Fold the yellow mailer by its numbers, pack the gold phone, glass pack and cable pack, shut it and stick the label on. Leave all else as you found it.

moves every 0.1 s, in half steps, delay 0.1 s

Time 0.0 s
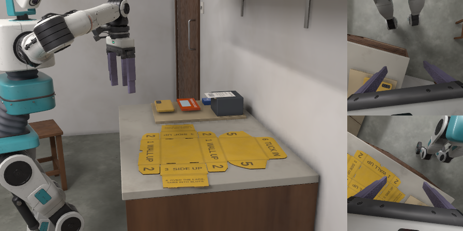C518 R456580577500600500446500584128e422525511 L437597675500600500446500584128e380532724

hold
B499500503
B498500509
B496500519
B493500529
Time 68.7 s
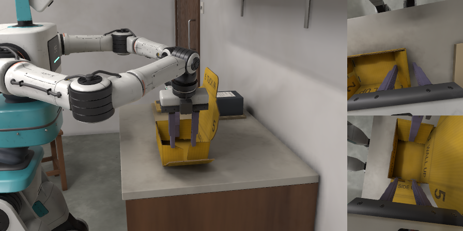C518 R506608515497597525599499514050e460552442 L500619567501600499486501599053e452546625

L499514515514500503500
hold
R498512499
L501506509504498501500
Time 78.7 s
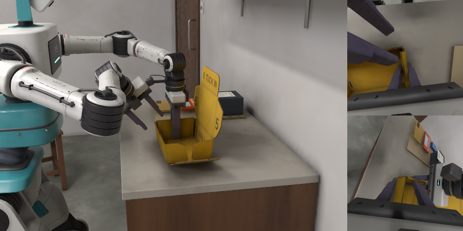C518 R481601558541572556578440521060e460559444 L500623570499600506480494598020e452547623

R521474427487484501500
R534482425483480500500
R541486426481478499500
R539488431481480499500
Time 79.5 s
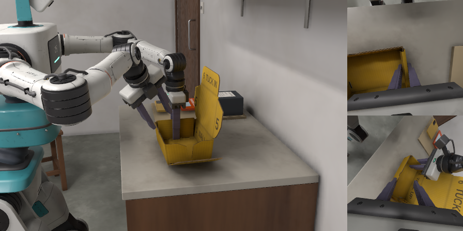C518 R490594535530582550571446546060e450549429 L500623570499600506480494598019e452547623

hold
R500502500
R500504500 L498500499
hold
hold
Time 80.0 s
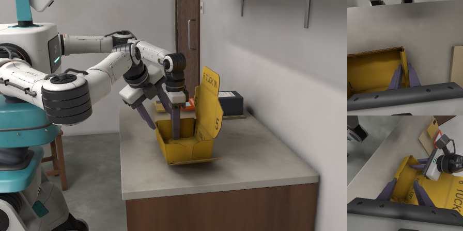C518 R490595535530582549571446546060e450549430 L500623570499600506480494598020e452547623

hold
L500500500500500500496
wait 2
L500500500500500500496
hold
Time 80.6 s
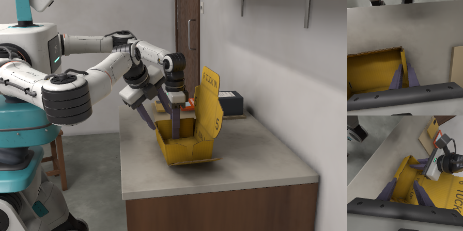C518 R490595535530582549571446546060e450549429 L500623570499600506480494598014e452547623

L499500502500500500496
hold
L499502502
hold
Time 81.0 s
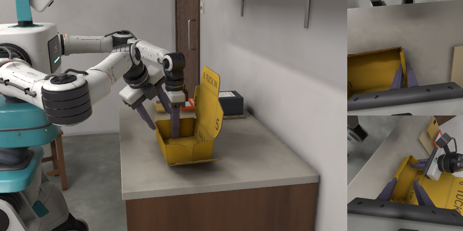C518 R490595535530582549571446546060e450549429 L500623570499600505480495598011e452547623

L500502500502500501497
hold
hold
R482506532509508499500
R465512564517518500500
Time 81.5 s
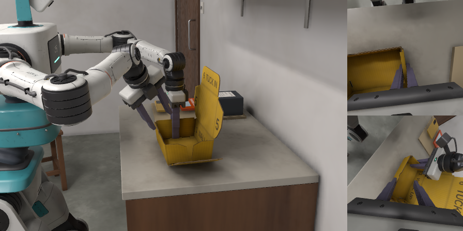C518 R489595537531580551572445543060e451550430 L500623570499600504480496598011e452547624

R459516576519522501500e534522541
R461516575519522501500
R474522576516516502500
R492534574512512502500
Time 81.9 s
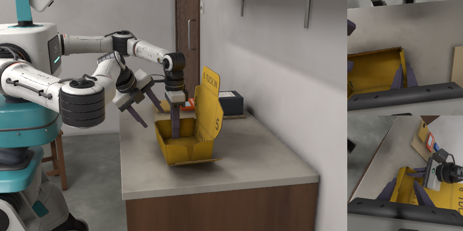C518 R481598552538574555577441526060e459556442 L500623570499600504480496598011e452547624

R512546564 L499502502
R523552553
R518544530
R507534509
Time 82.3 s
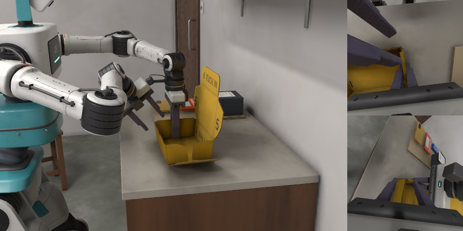C518 R484608565540572556578441521060e463564453 L500623570499600504480496598011e452547624

R501526498 L499504502
R500524494
R501532492 L498504499
R501538492 L498506499
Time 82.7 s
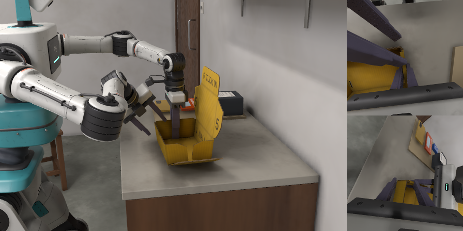C518 R484611566541570558576438520062e462567451 L500623570499600504480496598011e452547624

R501540492
hold
R502538490492502510507
hold
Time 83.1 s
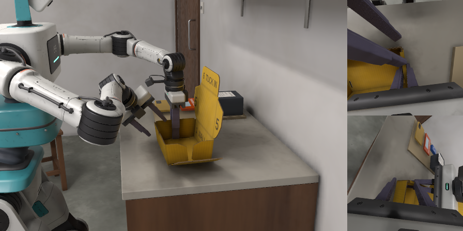C518 R484611566543568560574436519064e461568450 L500623570500600504480496598011e452548624

hold
hold
hold
hold
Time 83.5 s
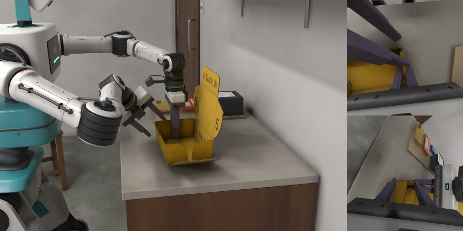C518 R484611566543567560574436519064e461568450 L500623570500600504480496598011e452548624

hold
L498504499504500501503
L498502499
hold
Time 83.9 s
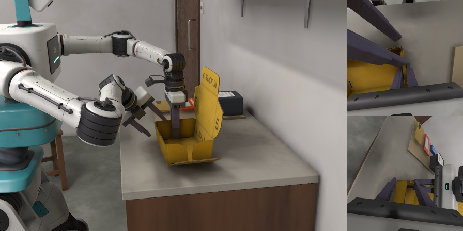C518 R484611566543567560574436519064e461568450 L500623570500600504480496598011e452548624

L500502500504500501500
hold
hold
hold
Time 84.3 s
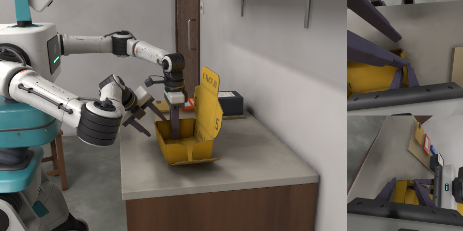C518 R484611566543567560574436519064e461568450 L500623570499600506480494598015e452547623

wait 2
L506500502
L508500501
hold
L504502501
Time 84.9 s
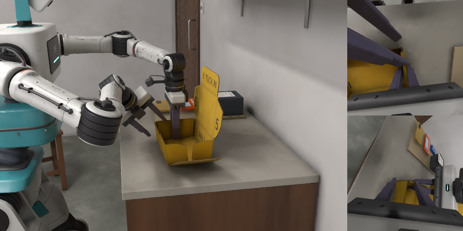C518 R484611566543567560574436519064e461568450 L500623570499600506480494598015e452547623

hold
L502502501
L502496501
R501534492 L502490501
R498524493 L502486501
R498512493 L502486501
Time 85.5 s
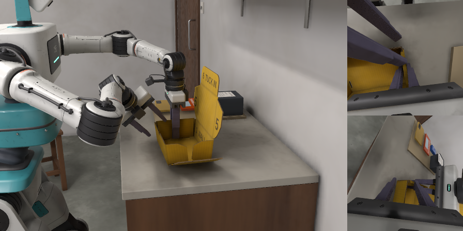C518 R484611566543568560575436519064e461568451 L500622570499600506480494598014e452546623

R498496495e512478509 L502492501
R496478492e511470504
R483452472
R474440443499500502500
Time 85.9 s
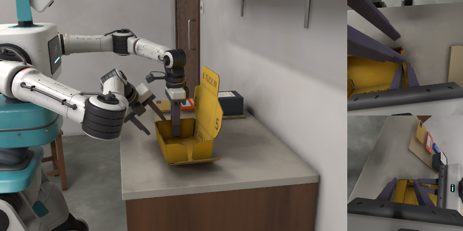C518 R483608564540572557578440521060e463562450 L501620570499600506480494598015e452546623

R492450420494502511500
R519466411486504520500
R539480412481504527500
R552488413482506530520
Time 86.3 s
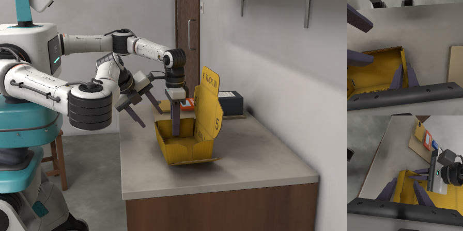C518 R485598545532581549585453523060e457552437 L500620570499600506480494598015e452546623

R563494417482508532500
R569500423480506531500
R572506429480506531500
R571512430480508531500
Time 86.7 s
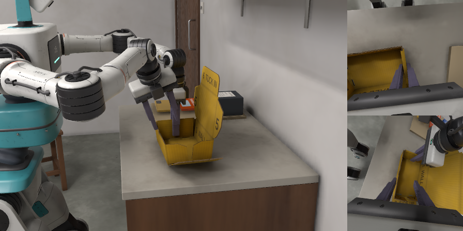C518 R500597528513592536595478524080e457548437 L500620570499600506480494598015e452546623

R568528438480508531500
R561544450481506529500
R537548471487504517500
R512542490
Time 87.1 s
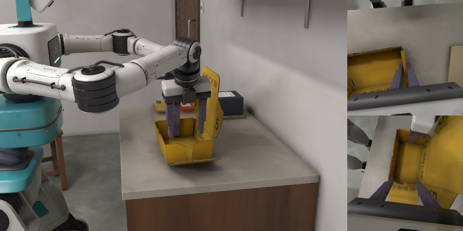C518 R511604518495597525598500521080e463548447 L501620570499600506480494598015e452546623

R501534496
R501528498498502499483
R501526498
hold
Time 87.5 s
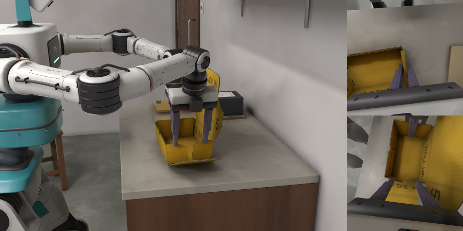C518 R512607517495597525598500521079e463550447 L500620570499600506480494598015e452546623

hold
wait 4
L500500500
hold
hold
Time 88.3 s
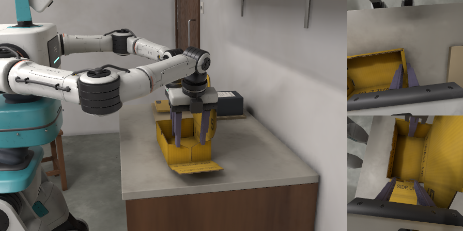C518 R512608517494597525598500521064e463550447 L500620570499600506480494598015e452546623

hold
L502502501500500500495
L501502503
L503502503500500500495
L502502501501500503496
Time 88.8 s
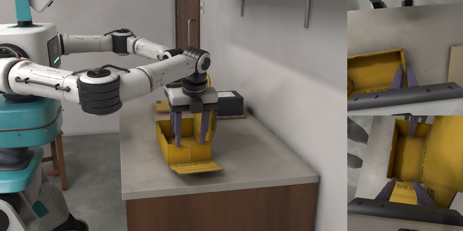C518 R512608517494597525598500521064e463550447 L500620571499600505480495598011e452546624

hold
R501520498498500499500 L502504501502500501497
Re499498497 L502508501502500501497
L502510501504500501497
